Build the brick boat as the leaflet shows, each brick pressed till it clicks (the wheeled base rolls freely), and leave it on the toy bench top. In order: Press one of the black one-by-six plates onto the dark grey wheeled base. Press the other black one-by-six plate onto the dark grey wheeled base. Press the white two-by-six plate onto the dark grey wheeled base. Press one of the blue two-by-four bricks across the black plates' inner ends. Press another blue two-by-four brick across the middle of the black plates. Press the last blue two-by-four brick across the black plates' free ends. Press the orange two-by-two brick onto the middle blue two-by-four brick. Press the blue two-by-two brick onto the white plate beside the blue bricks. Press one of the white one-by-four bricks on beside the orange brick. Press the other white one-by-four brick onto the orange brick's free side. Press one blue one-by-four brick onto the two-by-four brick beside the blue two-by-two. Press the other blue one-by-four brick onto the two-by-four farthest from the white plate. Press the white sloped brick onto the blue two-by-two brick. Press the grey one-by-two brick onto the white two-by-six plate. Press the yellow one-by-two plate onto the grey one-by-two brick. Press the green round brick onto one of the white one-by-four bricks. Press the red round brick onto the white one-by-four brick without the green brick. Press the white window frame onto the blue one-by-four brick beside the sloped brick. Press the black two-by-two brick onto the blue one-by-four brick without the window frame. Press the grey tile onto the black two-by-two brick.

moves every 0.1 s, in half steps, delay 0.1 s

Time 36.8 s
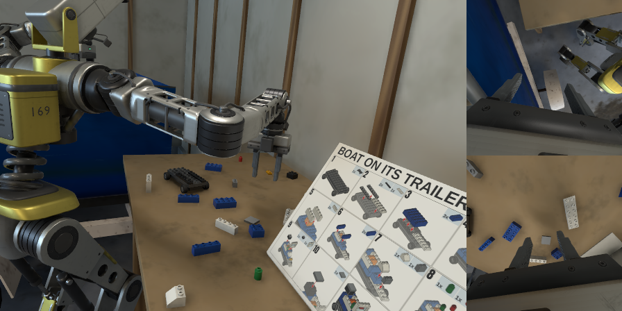C516 R534580467499600500596501471050e497532406 L365528555500600500498500400086e297498555

R576558468500492498500
R561548474500494498500
R541532484500496498500
R526520493502496498500
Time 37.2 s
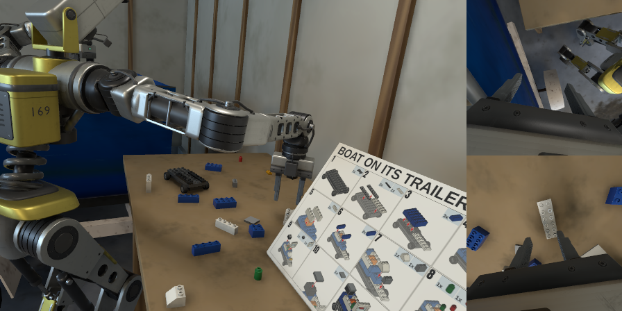C516 R546590461499600499597501475050e498530407 L365528555500600500498500400086e297498555

R514512497
R506508500
hold
hold
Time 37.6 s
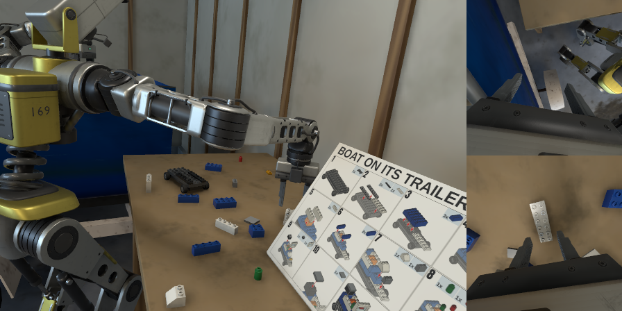C516 R549592460500600500597500476050e499529408 L365528555500600500498500400086e297498555

hold
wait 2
R500518500
R500536502
R502544502
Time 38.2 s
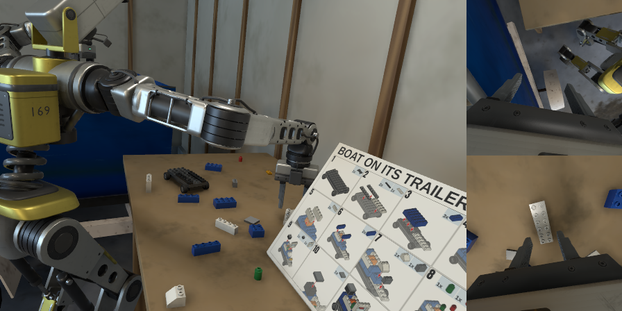C516 R549595460500600500597500476050e499529408 L365528555500600500498500400086e297498555

R500542500e511484511
R500530500
R500516500
R500508502
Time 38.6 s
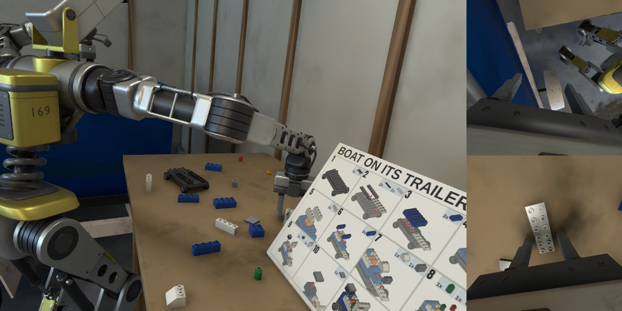C516 R549603460500600500597500476050e501526411 L365528555500600500498500400086e297498555

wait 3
R500504500500500500500
hold
hold
R500496500
R500488500
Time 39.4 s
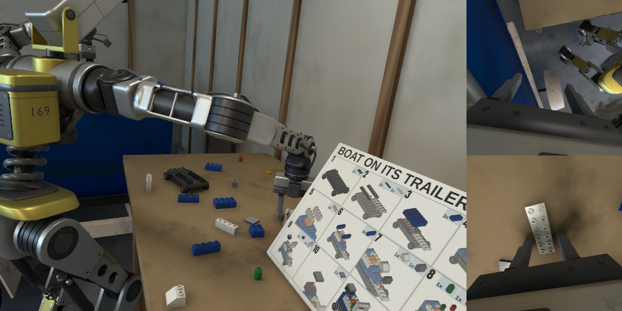C516 R549603460500600500597500476050e501526411 L365528555500600500498500400086e297498555

R500486500
hold
hold
R500500500500500500460
